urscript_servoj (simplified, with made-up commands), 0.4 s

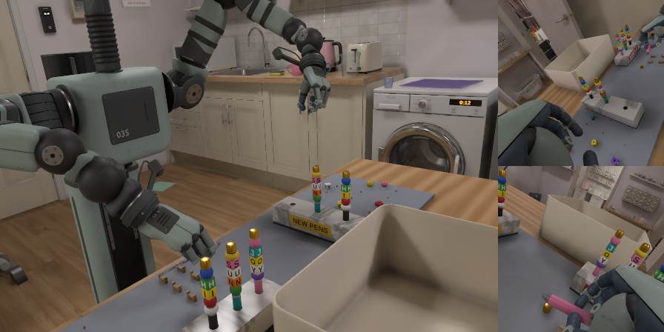R joints 107 56 65 107 31 10 -37, 560 -167 74, 4 44 -90, 100 6 7, 2, tips 15 27 90, 15 47 92, 5 37 55, -8 36 49. L joints 163 20 -25 106 -38 -35 -22, 471 270 219, -15 -31 -94, -91 42 1, 12, tips 14 -22 91, 14 -57 91, 5 -37 62, -9 -34 56. Torso joints 644. Base. Camera 1003 -509 410, -65 69 -32, 74 67 -8
right: servoj([1.8660, 0.9706, 1.1294, 1.8718, 0.5389, 0.1681, -0.6474])
right: rq_move(248)
right: set_thumb([0.015, 0.027, 0.090])
right: set_index([0.015, 0.047, 0.092])
right: set_middle([0.005, 0.037, 0.055])
right: set_ring([-0.008, 0.036, 0.049])
left: servoj([2.8420, 0.3470, -0.4280, 1.8529, -0.6661, -0.6097, -0.3873])
left: rq_move(217)
left: set_thumb([0.014, -0.022, 0.091])
left: set_index([0.014, -0.057, 0.091])
left: set_middle([0.005, -0.037, 0.062])
left: set_ring([-0.009, -0.034, 0.056])
set_torso([0.644])
set_base([0.000, 0.000, 0.0000])

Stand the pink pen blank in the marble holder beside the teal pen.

right: servoj([2.0320, 0.6689, 1.1237, 1.9648, 0.6924, 0.3894, -0.7417])
right: rq_move(255)
right: set_thumb([0.015, 0.029, 0.089])
right: set_index([0.016, 0.044, 0.091])
right: set_middle([0.005, 0.037, 0.056])
right: set_ring([-0.008, 0.036, 0.050])
left: set_thumb([0.014, -0.022, 0.090])
left: set_middle([0.006, -0.037, 0.061])
left: set_ring([-0.009, -0.034, 0.055])
